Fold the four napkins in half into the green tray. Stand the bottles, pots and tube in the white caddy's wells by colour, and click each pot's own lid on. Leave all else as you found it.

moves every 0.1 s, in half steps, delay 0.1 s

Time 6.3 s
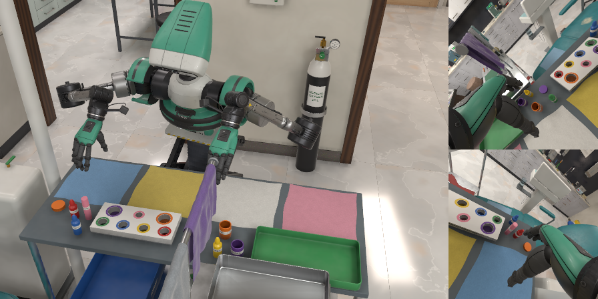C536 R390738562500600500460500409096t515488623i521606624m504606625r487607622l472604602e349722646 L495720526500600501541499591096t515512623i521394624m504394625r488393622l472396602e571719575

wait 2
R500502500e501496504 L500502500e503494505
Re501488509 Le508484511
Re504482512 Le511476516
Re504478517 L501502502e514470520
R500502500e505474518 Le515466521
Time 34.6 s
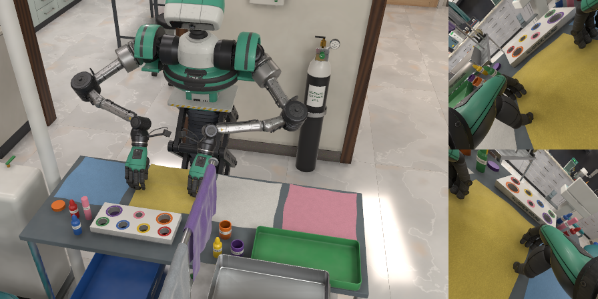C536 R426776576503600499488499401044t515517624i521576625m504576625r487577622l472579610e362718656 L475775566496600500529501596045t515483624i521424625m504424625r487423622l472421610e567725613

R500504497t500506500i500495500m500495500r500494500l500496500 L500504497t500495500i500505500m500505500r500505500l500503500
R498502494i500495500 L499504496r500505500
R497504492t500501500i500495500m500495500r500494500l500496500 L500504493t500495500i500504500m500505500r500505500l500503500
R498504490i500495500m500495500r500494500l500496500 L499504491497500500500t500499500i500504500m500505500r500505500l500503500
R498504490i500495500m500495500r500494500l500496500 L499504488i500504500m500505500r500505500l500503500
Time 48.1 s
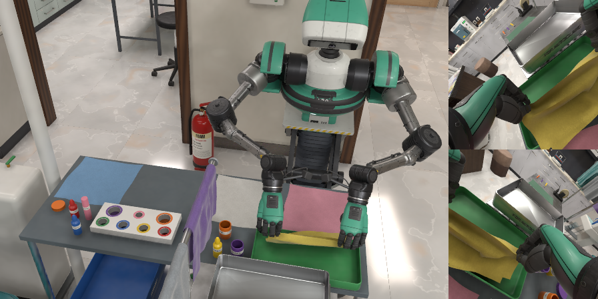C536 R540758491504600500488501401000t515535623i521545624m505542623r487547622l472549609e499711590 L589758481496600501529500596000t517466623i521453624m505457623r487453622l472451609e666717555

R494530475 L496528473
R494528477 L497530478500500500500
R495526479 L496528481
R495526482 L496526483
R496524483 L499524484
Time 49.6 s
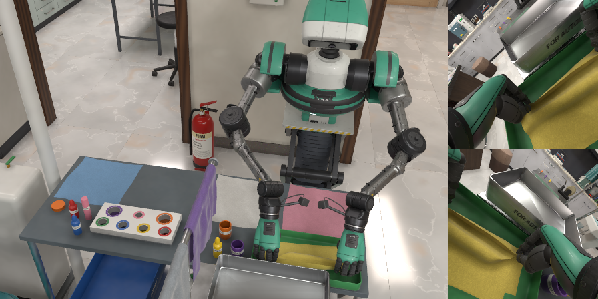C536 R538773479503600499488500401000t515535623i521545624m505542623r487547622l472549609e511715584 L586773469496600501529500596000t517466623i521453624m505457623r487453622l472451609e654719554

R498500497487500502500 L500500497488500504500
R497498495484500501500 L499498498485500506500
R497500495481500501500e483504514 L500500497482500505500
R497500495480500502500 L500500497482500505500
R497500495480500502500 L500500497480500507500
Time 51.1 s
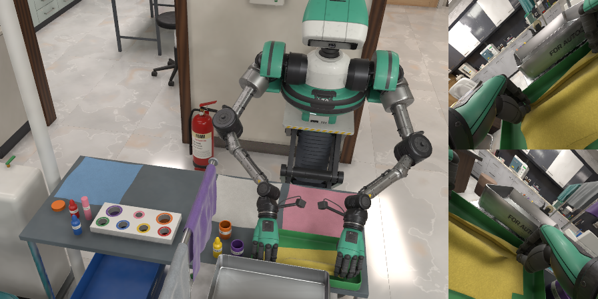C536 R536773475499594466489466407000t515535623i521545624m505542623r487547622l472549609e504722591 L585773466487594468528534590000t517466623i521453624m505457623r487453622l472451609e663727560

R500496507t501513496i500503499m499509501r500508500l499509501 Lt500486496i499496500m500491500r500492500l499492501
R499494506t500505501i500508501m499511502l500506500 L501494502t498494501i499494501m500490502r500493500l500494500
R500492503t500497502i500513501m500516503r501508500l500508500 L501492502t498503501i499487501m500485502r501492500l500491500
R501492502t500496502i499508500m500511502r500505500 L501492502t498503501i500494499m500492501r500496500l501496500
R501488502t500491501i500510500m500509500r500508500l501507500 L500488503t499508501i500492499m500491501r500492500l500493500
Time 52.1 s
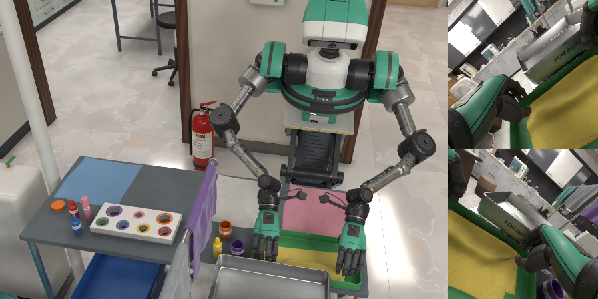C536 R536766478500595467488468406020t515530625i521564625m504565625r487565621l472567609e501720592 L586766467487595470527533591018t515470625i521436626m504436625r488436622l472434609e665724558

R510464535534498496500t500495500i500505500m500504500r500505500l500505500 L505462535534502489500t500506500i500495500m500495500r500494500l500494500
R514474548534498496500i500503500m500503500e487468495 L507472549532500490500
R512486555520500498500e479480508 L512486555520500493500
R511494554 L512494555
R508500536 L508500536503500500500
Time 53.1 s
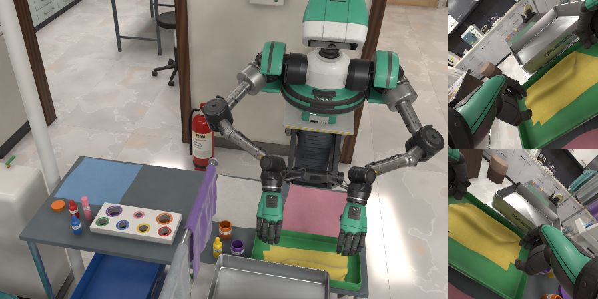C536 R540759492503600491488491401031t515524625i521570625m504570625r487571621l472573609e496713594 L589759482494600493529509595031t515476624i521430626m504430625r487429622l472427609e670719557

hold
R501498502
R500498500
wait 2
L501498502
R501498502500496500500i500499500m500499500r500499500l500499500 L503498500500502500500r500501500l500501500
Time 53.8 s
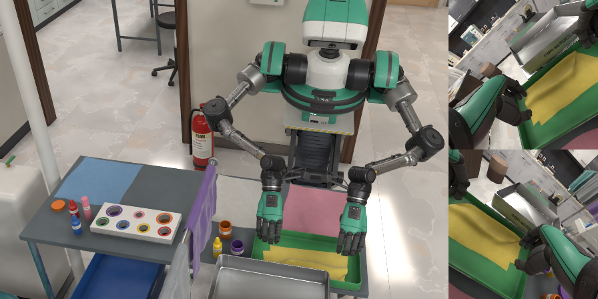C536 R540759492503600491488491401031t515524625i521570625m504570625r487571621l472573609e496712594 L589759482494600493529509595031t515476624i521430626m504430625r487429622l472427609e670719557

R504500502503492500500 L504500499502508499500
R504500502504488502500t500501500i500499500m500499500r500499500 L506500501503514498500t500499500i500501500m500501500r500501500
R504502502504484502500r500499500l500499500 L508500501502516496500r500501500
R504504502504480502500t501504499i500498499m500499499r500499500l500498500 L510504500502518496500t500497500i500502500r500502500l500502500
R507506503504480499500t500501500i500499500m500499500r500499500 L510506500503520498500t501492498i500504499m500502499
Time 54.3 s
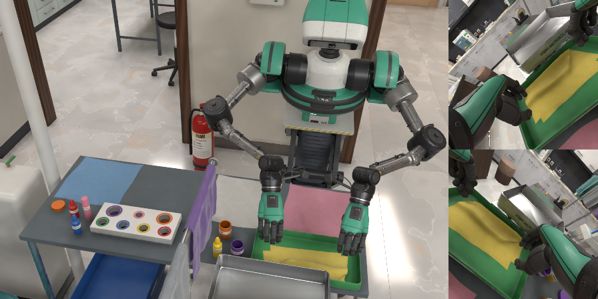C536 R541759493502600494498494400029t515525625i521569625m504569625r487569621l472571609e496712593 L590759482495600495538506592029t515475624i521431626m504431625r488431622l472428609e671718557

R507508503504480499500t500503500i500499500r500498500 L511508502503520498500t500497500i500502500m500501500
R506512501504480502500t501508498i500497499m500498499 L508510501503520498500t500501500m500502500
R504514502504480502500t500501500i500499500m500499500l500499500 L508514501503520498500t500502500m501500500r500501500l500501500
R504516502503480500500m500499500 L507516500502520499500t500501500m500501500
R503518500502482499500 L506518501502518499500
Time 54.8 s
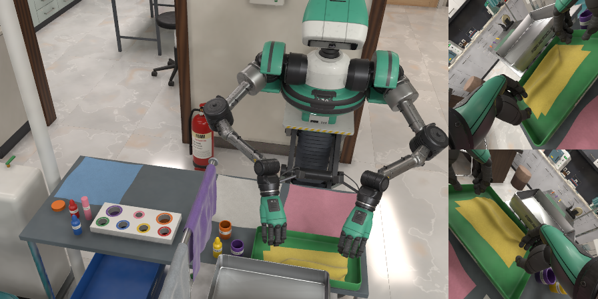C536 R542762493502600498517497401022t515530624i521566625m504567625r488567621l472569609e496712593 L593762483497600498555503584024t515472624i521434626m504433625r488433622l472431610e673717558

R501520502500486500500 L503520500502514499500
R501524502500488500500t500499500 L500524500502512499500
R500532500501490502500 L500532500500512500500
R500534500502490499500 L501536502500510500500e498506501
R500534500500492500500 L501536502500506500500
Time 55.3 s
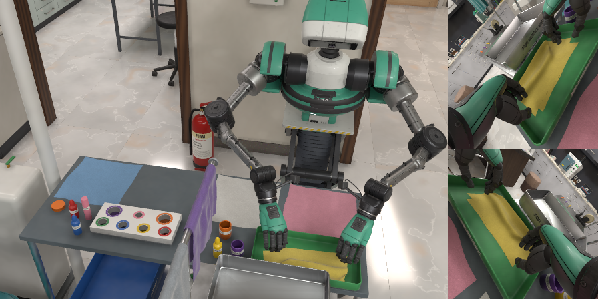C536 R542769493502600499529499404024t515527624i521567625m504567625r488567621l472569609e497714593 L593769483498600500565502576024t515473624i521434626m504433625r488433622l472431610e673719558

R500524500 L500524500
R500512500 L498512501500502500500
hold
hold
hold
R501502502 L498502501
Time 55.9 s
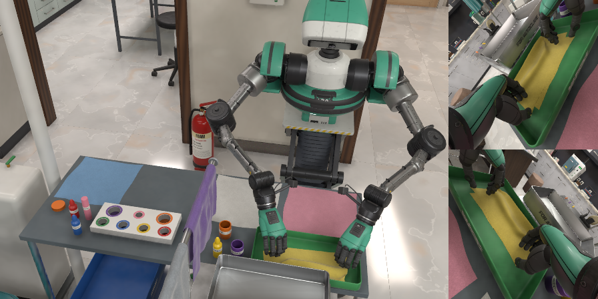C536 R542773493502600499531498405025t515527624i521567625m504567625r488567621l472569609e498716593 L593773483498600500567502574024t515473624i521434626m504433625r488433622l472431610e672720558

R501506502 L497506500
R500508500 L497508500
R500508500 L500506500
L501504502
hold
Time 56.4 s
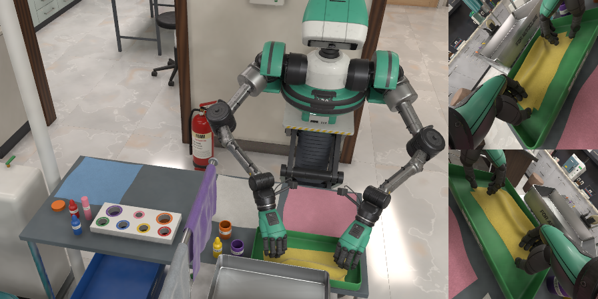C536 R542775493502600499531498405025t515527624i521567625m504567625r488567621l472569609e499717593 L593774483498600500567502574024t515473624i521434625m504433625r488433622l472431610e672721558

L500504500500498500500
hold
L500504500500500500500
Lt500501501i500499500
hold
Rt500502500i500498500m500498500r500498500l500497500 Lt500498500i500503500m500502500r500503500l500504500
R500502497t500504500i500496500m500496500r500495500l500495500 L499506498t500495500i500505500m500505500r500505500l500506500
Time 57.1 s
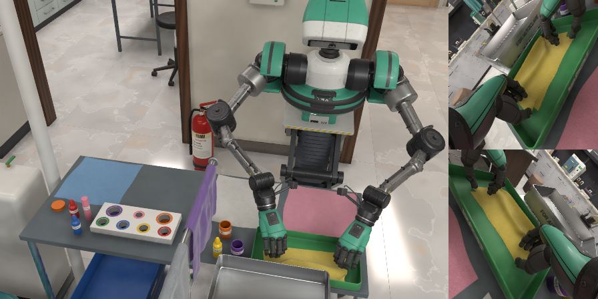C536 R542775493502600499531498405024t515527624i521567625m504567625r488567621l472569609e499717593 L593774483497600499567502575024t515473625i521434625m504434625r488433622l472431610e672721558

R503502493t500504500i500496500m500496500l500494500 L497506495i500505500r500505500l500506500
R503502490t500504500i500495500m500496500r500495500l500494500 L495504493t500495500i500505500m500505500r500506500l500506500
R501502492t500504500i500495500m500496500r500495500l500494500 L495506493t500495500i500505500m500505500r500506500l500506500
R501502492t500504500i500495500m500496500r500495500l501494500 L495506493t500495500i500505500m500505500r500506500l501506500
R501502492t500504500i500495500m500496500r500495500l501494500 L495504493t500495500i500505500m500505500r500506500l501506500
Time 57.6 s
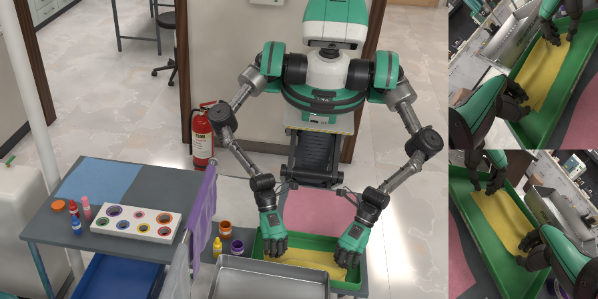C536 R543775492502600499531498405013t515533624i521560625m504561625r487560621l472560609e500717592 L592774482497600499567502575011t515467625i521442625m504441625r488441622l472440610e670721558

R501502492t500504500i500495500m500496500r500495500l500494500 L495506493t500494500i500505500m500505500r500506500l500506500
R501502492t500504500i500495500m500496500r500495500l500494500 L495506493t500494500i500505500m500505500r500506500l500506500
R503502490t500505500i500495500m500496500r500495500l500494500 L494506495t500494500i500505500m500505500r500506500l500505499
R503502490t500505500i500495500m500496500r500495500 L494506495t501492499i500506499m500505500
R501502492t500506500i500494499m500495501r500495500 L494506492m500505500
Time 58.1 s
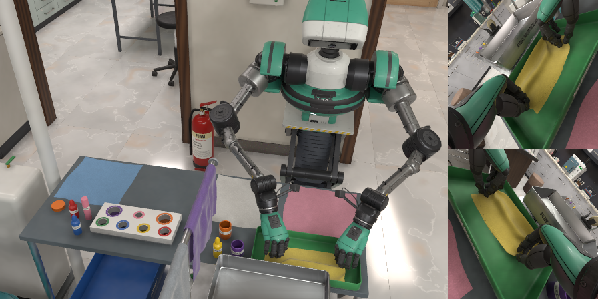C536 R544775490502600499531498405001t515537625i521553626m504554625r487551622l472550610e502717590 L590774480497600499567502575000t514460625i521449626m504449625r487452622l472450609e668720557

R501502492t500508499m500495500 L495506493t502489496i499506498m501502499
Rt500503499m500494500 L497506495t504472487i498515493m501506496
Rt502522492i499489496m500495497 Lt506458476i497523488m501510494
Rt504538481i498482491m501492494 Lt508457472i497526485m501511493
Rt507548471i496477487m501488492 Lt508459473i496526486
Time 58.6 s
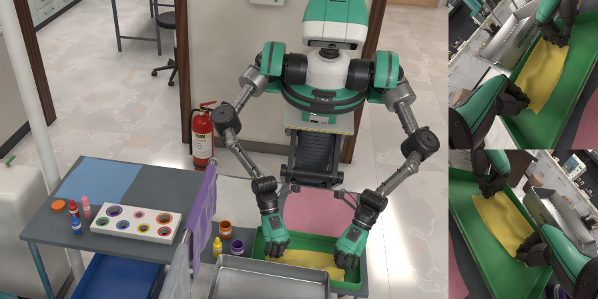C536 R544775489502600499531498405000t514540625i521546624m504549625r487547622l472549610e503717589 L589775479497600499566502575000t513453623i522451625m504451625r487453622l472451609e666720557

Rt508545472 Lt508461474i496525486
hold
Li496525486
R500504500502500499500
hold
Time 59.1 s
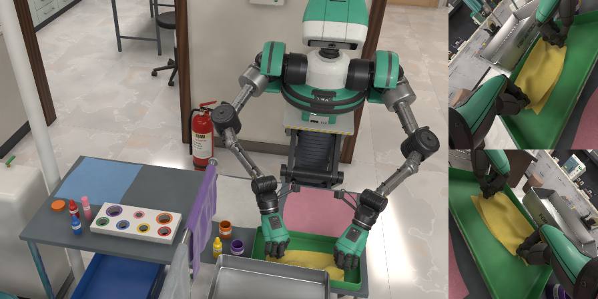C536 R544774489502600499531498405000t514547623i522547625m506553627r487547622l472549610e503717590 L589775479497600499566502575000t513451623i522452625m504451625r487453622l472451609e666720557

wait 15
L500502500
R500498500 L501496502
R500490503e491490501 L502490503
R499480506e488486504 L502480503
R500472507 L503474505
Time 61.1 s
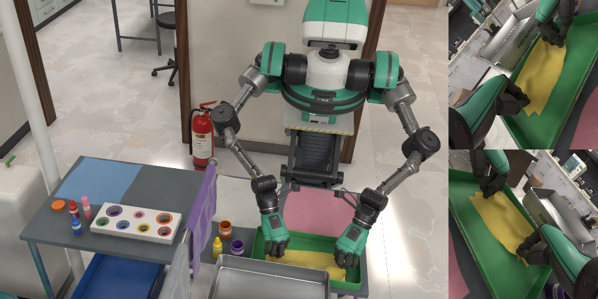C536 R544774489502600499531499405000t514548623i522547625m506553627r487547622l472549610e502716589 L590774479497600499567502575000t513451623i522452625m504451625r487453622l472451609e667720557

R500470507 L503470508
R500472507 L503472508
R501474504 L502476506t502506502i499498500m500499500r500496500l500496500
R501480504 L502482503t501507501i500497501m500498501
R500488503 L501490502t501499498i500502499m500501500
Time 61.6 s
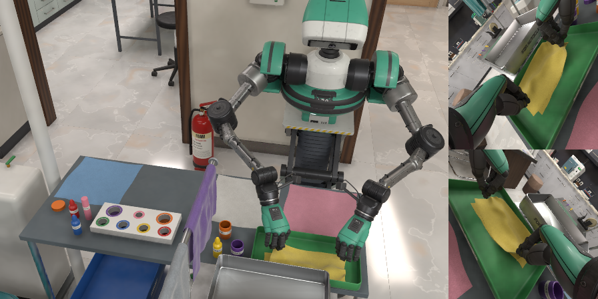C536 R544766491502600499531498405000t514548623i522547625m506553627r487547622l472549610e500713590 L590767481497600499567502575000t513454624i522449626m503450625r488451622l472449609e670718557

Lt501491496i500506498m500502499
Lt501493497i500505498m500501499
Lt500499499i500502500m500499500
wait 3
R500502500
hold
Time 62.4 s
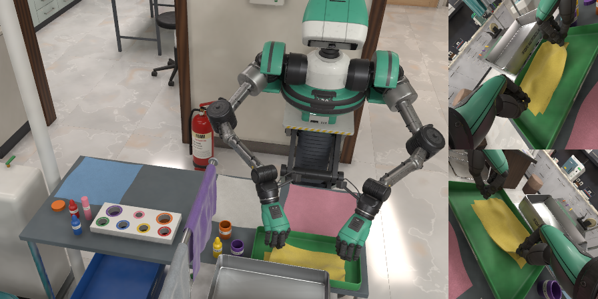C536 R544765491502600499531499405000t514548623i522547625m506553627r487547622l472549610e499713591 L590766481497600499567502575000t513456622i523449626m503449625r487449622l472447609e670718557

hold
Lm500501500
hold
L502500499500496500500t500499500i499500500m500499500l500499500
L503500498500492500500t500504500i500497500m500496500r500497500l500497501
L502500496502486499500t500508501i500494501m499493501r500494500l500494501
L504502495502482499500t500514501i501489501m499489501r500489500l500490500
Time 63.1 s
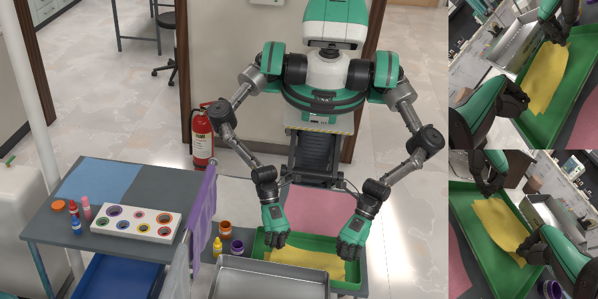C536 R544766491502600499531499405000t514548623i522547625m506553627r487547622l472549610e499713591 L591766481497600499564502576000t513456623i522448626m503448625r487448622l472446609e670718557

L504504495500482497500t501507501i500494500m500495500r500494500l500495500
L504508495500482497500t501508500i499492499m501493499r500492500l500493500
L504508495502484499500t501503500i499496499m501497499r500497500l500496500
L502512496502488499500t500507500i499492500m501493500r500493500l500492500
L502514499500492500500t500504500i499496500m500496500r500496500l500496500
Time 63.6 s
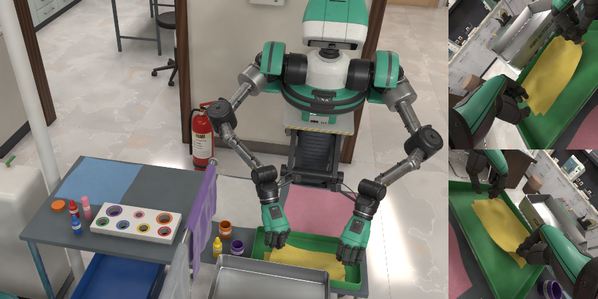C536 R544766491502600499531499405000t514548623i522547625m506553627r487547622l472549610e499713591 L592768479499600501552500586018t514470624i522437626m503437625r487436622l472435609e668718556

L500516500t501504501i499497500m500496500r500496500l500496500
L502518499500498500500
L500522500e497500500
L500522500
L500514500
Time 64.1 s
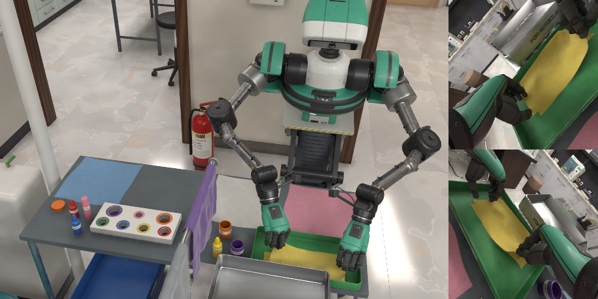C536 R544766491502600499531499405000t514548623i522547625m506553627r487547622l472549610e499713591 L592772479499600501548499588028t515475624i521432626m503432625r487431622l472429609e667720557

L501510502
L501506502
hold
hold
hold
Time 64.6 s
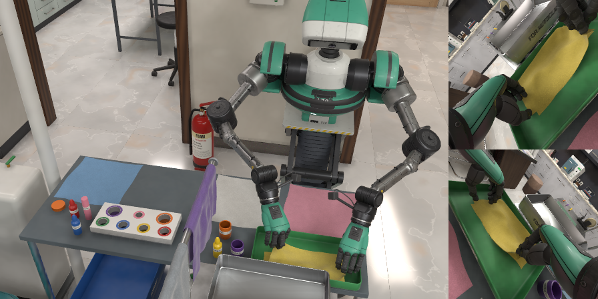C536 R544766491502600499531499405000t514548623i522547625m506553627r487547622l472549610e499713591 L592774479499600501548500588028t515475624i521432626m503432625r487431622l472429609e667720557

hold
L499506498t500494500i500506500m501505500r500506500l500505500
hold
L498506497t500494500i500506500m500505500r500506499l500505500
L499506496t500495500i500506500m500505500r500506499l500506500
L499506496t500495500i500506500m500505500r500506500l500506500
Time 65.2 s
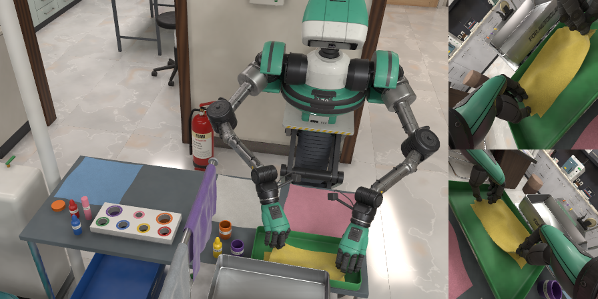C536 R544766491502600499531499405000t514548623i522547625m506553627r487547622l472549610e499713591 L591774478499600500548500588016t515469625i521439626m504437625r487438622l472435609e666720557

L498506497t500495500i500506500m500505500l500506500
L498506497t500495500i500506500m500505500r500505500l500506500
L498506497t500495500i500506500m500505500r500505500l500506500
L500506497t500495500i500507499m500505500r500505500l501506500
L500506497t500494500i500507498m500505500r500505500l501506500
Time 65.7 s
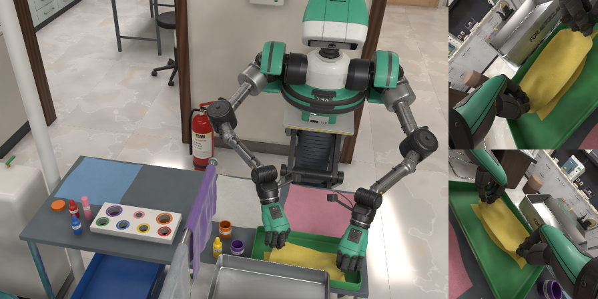C536 R544766491502600499531499405000t514548623i522547625m506553627r487547622l472549610e499713591 L591774477499600501548500588002t515462625i521446626m504445625r487446622l472444610e665720556

L499506496t500492499i500504499m500505500r500506500l500505500
L498506497t500497499i500503499m500505500
L498506497t500488496i499508498m500502499
Lt503470487i498517493m500506496
Lt506456475i497525488m501509494
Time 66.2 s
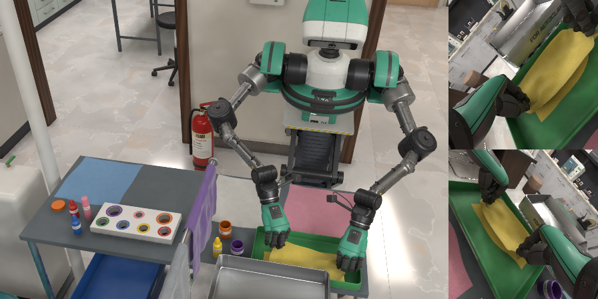C536 R544766491502600499531499405000t514548623i522547625m506553627r487547622l472549610e499713591 L590774476499600501548500588000t515461625i521448626m504452625r487453622l472451610e663719556

Lt507454471i497528485m501509494
hold
Lt508460474i496525486
Lm500512493
hold
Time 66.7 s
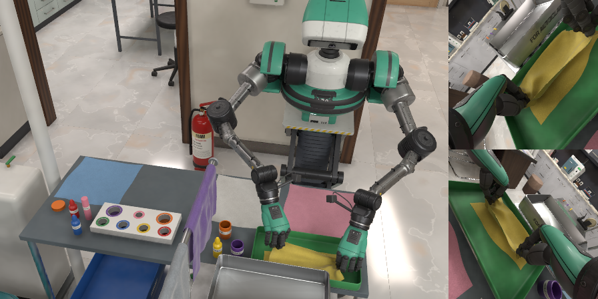C536 R544766491502600499531499405000t514548623i522547625m506553627r487547622l472549610e499713591 L590774476499600501548500588000t513452623i522450626m505450625r487453622l472451610e663719556

hold
Rt508538475 Lt508473480i497520489
Lt508475482m503510495
hold
hold
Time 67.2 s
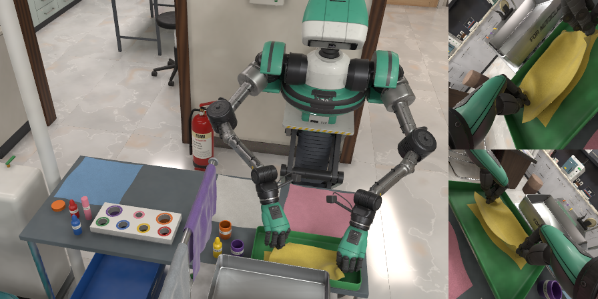C536 R544766491502600499531499405000t514548623i522547625m506553627r487547622l472549610e499713591 L590775476499600501548500588000t512441618i521455624m502451624r487453622l472451610e663720556

Lm503511494
hold
hold
hold
hold
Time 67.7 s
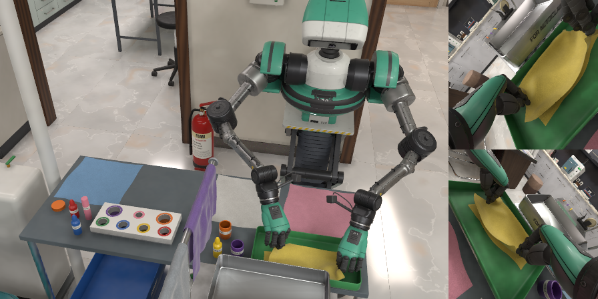C536 R544766491502600499531499405000t514548623i522547625m506553627r487547622l472549610e499713591 L590775476499600501548500588000t514441618i521455624m505450625r487453622l472451610e663719556

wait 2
L501496502
L501488504
L501478504
L499474506
L500472507
L502474506
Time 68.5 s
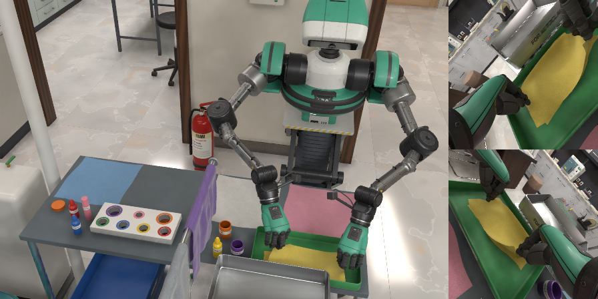C536 R544766491502600499531499405000t514548623i522547625m506553627r487547622l472549610e499713591 L590772476499600501548500588000t515441618i522454624m505450625r487453622l472451610e664719556

L501476504
L500482503t502502501i499504498m499503498r500498500l500499500
L500490503i499503498r500496500l501496500
Lt503490495i498510494m500507497
Lt503490495i498509494m501506497
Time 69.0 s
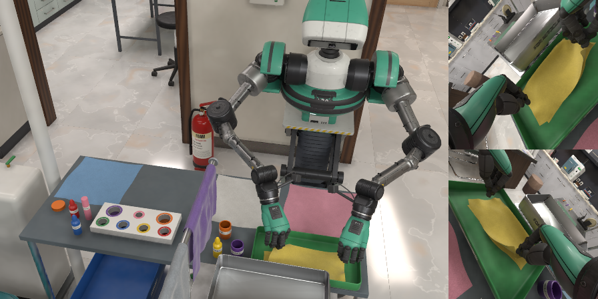C536 R544766491502600499531499405000t514548623i522547625m506553627r487547622l472549610e499713591 L590766478499600501548500588000t514442618i522454624m503451625r487451622l472450610e666717555

Lt503495499i500506496m501505498
L500498500t502502503i501501498m501503499
Lt500510505i501496500m500501500
Lt499515506i500494501m500500501
L500500500t499517504i501494501m500499500
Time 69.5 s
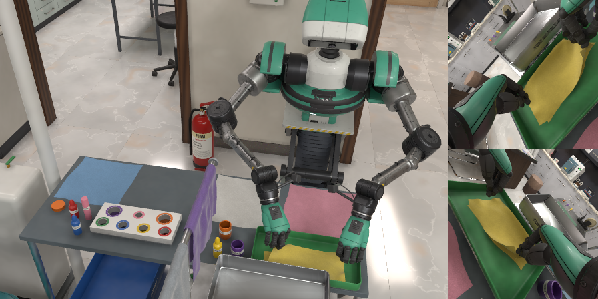C536 R544766491502600499531499405000t514548623i522547625m506553627r487547622l472549610e499713591 L590766478499600501548500588000t514441620i523454622m503450626r487449622l473447610e666717555

Lt498517505m500499500
Lt498516505i502496502
Lt498511505i502497502m500500501
L501500502500502500500t497513505i502497502m499498500r500498500l499498500
L501500504500506500500t497523506i503489503m499491501r500491500l500494500
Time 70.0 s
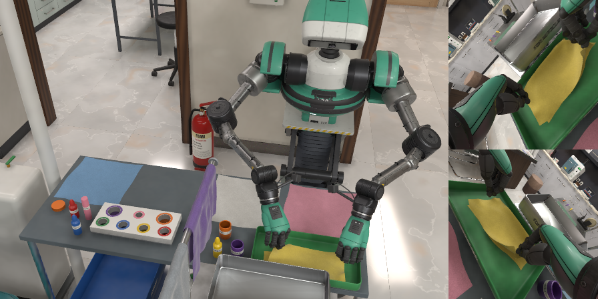C536 R544766491502600499531499405000t514548623i522547625m506553627r487547622l472549610e499713591 L590766478499600501548500588000t514443620i523453622m503450626r487449622l473447610e666717555

L500498507500510500500t497531505i503479502m499484501r500484500l498485500
L501498509500512500500t496534504i502479501m499480502r500483500l500484500
L501500509498514501500t499521501i500486501m500488501
L502502510498514501500t501509500i499494501m500493499r500495500l501494499
L501502512500514500500i498498501
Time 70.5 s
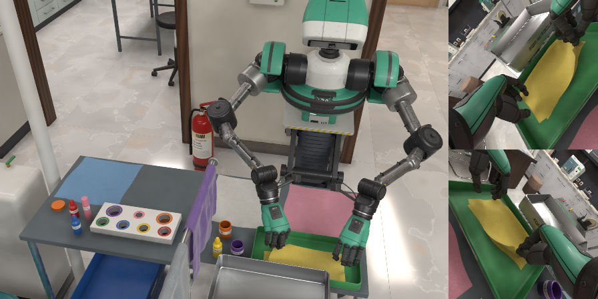C536 R544766491502600499531499405000t514548623i522547625m506553627r487547622l472549610e499713591 L591766479499600500556500583030t511476626i526430624m502431627r487431622l472430610e668717556

L500502510500514500500t502500499m502499499l500498500
L500502507500512500500i498500500
L502504506500510500500i498500500
L501506504500508500500t501500500
L501506504
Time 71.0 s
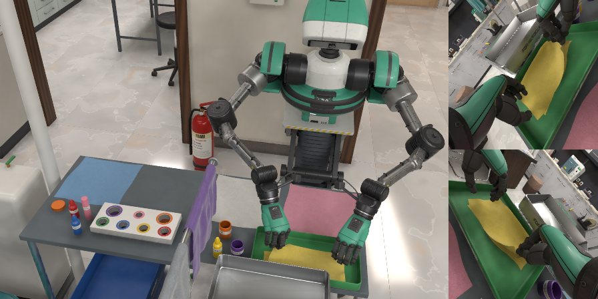C536 R544766491502600499531499405000t514548623i522547625m506553627r487547622l472549610e499713591 L591767481499600500564500577034t513478625i524428625m503429626r487429622l472427609e670718557

L500508503500502500500t501500500i499501501
L501512502
L500516500t501499499i499501500m500500499
L500518500
L500520500t501500500
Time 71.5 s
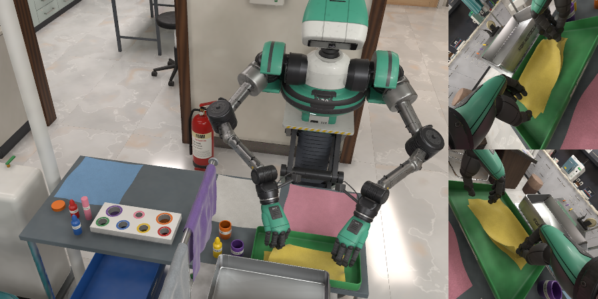C536 R544766491502600499531499405000t514548623i522547625m506553627r487547622l472549610e499713591 L591770482499600500567500574033t514477625i522429626m504429626r487429622l472427609e670719557

L501518502
L500514500
L500510500
L500508500
hold
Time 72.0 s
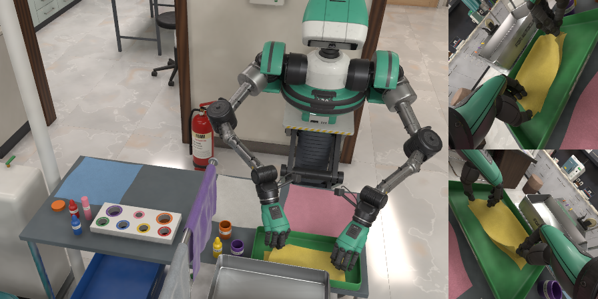C536 R544766491502600499531499405000t514548623i522547625m506553627r487547622l472549610e499713591 L591774482499600500567500574033t515477624i521429625m504429625r487429622l472427609e669721558

hold
hold
Lt500495500i500504500m500504500r500506500l500505500
hold
Lt500495500i500504500m500504500r500506500l500505500
Lt500495500i500504500m500504500r500506500l500505500
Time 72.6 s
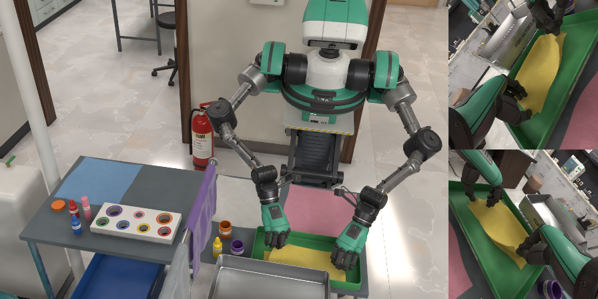C536 R544766491502600499531499405000t514548623i522547625m506553627r487547622l472549610e499713591 L591774482499600500567501574027t515474625i521432625m504432625r487434622l472430609e669721558

Lt500495500i500504500m500504500r500506500l500506500
Lt500495500i500505500m500504500r500506500l500506500
Lt500495500i500505500m500504500r500506500l500506500
Lt500495500i500505500m500504500r500506500l500506500
Lt500495500i500505500m500504500r500506500l500506500
